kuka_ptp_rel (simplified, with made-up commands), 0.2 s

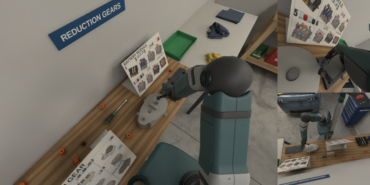R joints -40 43 118 -19 0, 451 353 81, 2 1 -100, 76 65 2, 0, tips 18 35 106, 19 56 108, 6 44 65. Torso joints 765. Base. Head 38 59. Camera -7 215 841, 40 32 -86, 62 -79 0

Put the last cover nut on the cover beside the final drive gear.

PTP_REL {A1 -0.02, A2 0.20, A3 -0.06, A4 -0.14, A5 0.01}
